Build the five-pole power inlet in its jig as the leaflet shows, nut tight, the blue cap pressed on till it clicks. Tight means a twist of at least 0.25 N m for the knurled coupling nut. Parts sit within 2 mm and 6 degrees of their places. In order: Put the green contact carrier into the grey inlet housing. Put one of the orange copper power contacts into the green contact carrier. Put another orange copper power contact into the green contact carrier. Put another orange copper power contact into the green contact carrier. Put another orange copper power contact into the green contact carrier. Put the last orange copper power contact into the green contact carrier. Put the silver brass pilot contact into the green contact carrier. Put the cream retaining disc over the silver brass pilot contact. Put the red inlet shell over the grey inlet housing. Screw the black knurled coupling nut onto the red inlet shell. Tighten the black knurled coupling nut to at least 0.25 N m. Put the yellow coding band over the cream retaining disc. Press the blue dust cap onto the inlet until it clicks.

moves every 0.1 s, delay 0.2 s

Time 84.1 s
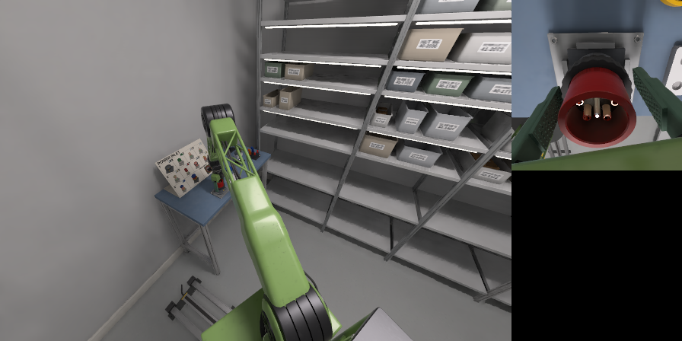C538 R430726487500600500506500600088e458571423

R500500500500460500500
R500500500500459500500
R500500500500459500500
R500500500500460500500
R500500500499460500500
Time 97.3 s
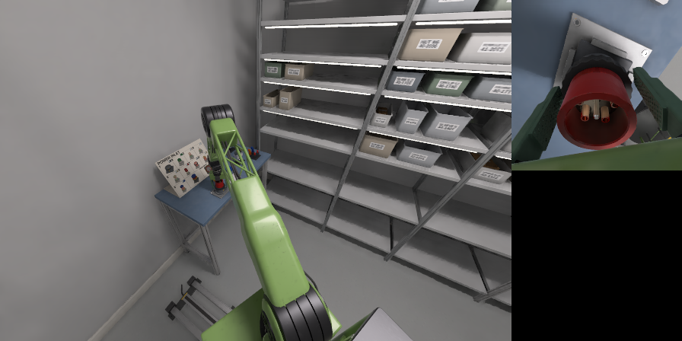C538 R430727487500600500598500519088e458571423

R500500500500500500460
R500500500500500500460
R500500500500500500460
R500500500500500500460
R500500500500500500490
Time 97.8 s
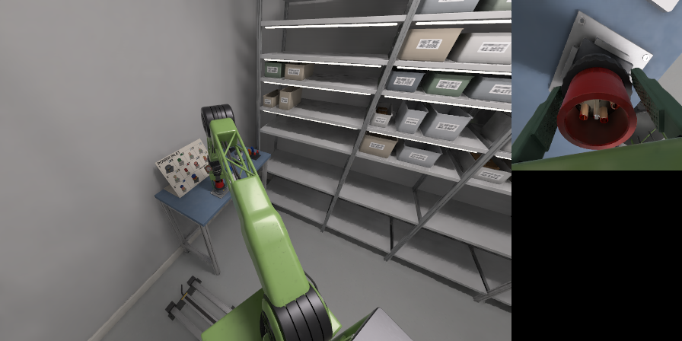C538 R430727487500600500598500521076e458571423

R500500500500500500490
R500500500500500500490
hold
R500501500500503500500
R500502500500513500500
R500502500500525500500
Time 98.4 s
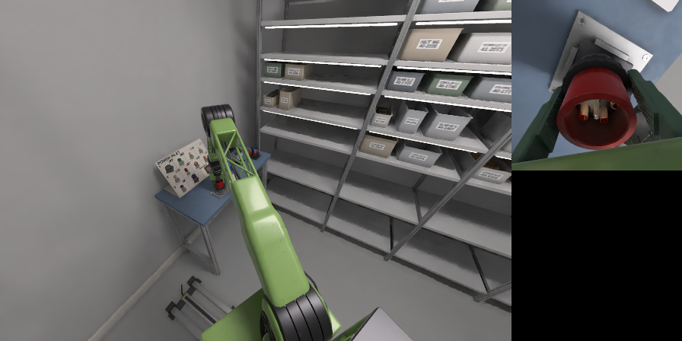C538 R430727487500600500599500516075e458571423

R500502500500534500500
R500501500500539500500
R500501500500541500500
R500501500500541500500
R500501500500540500500
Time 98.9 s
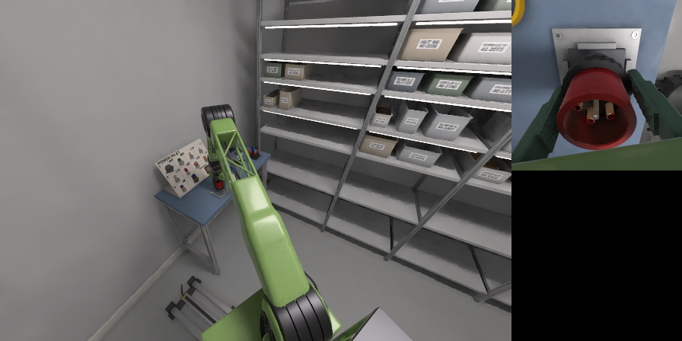C538 R430727487500600500591500457075e458571423

R500501500500540500500
R500501500500541500500
R500501500500541500500
R500501500500540500500
R500501500500540500500
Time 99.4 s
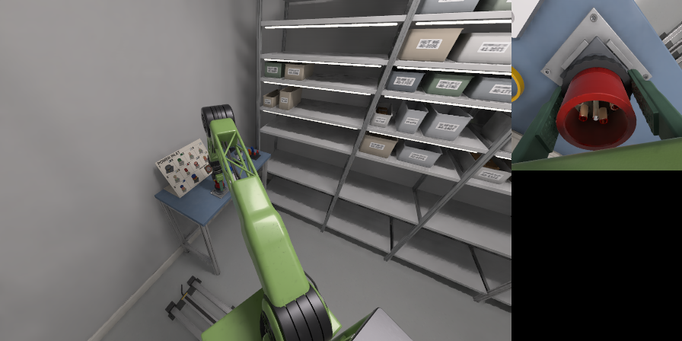C538 R430727487500600500535500406075e458571423

R500501500500541500500
R500501500500541500500
R500501500500540500500
R500501500500540500500
R500501500500541500500
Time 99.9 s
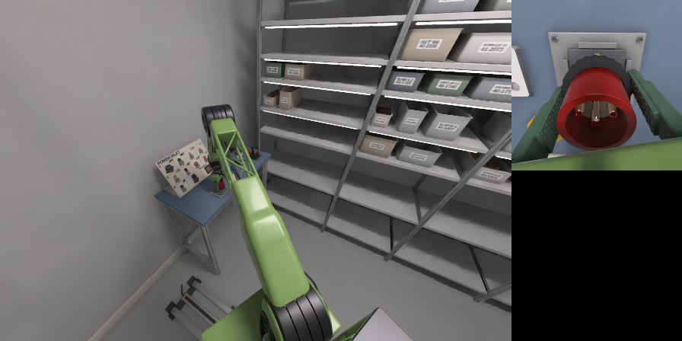C538 R430727487500600500459500409075e458571423

R500501500500541500500
R500501500500540500500
R500501500500540500500
R500501500500540500500
R500501500500540500500
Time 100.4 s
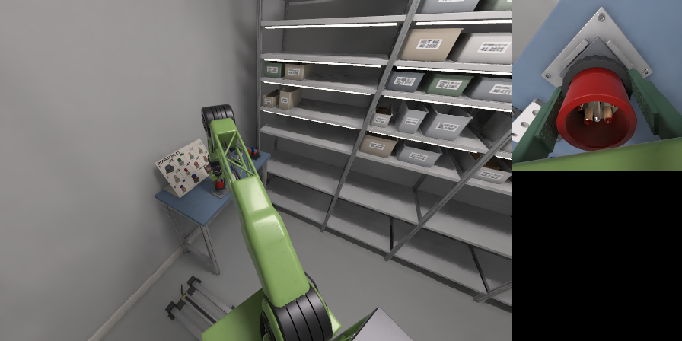C538 R430727487500600500407500463075e458571423

R500501500500541500500
R500501500500541500500
R500500500500540500500
R500500500500540500500
R500500500500541500500
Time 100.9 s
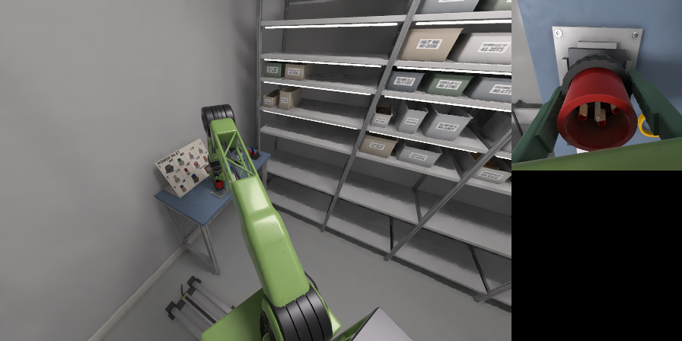C538 R430727487500600500411500546075e458571423

R500500500500541500500
R500500500500540500500
R500500500500540500500
R500500500500540500500
R500500500500541500500
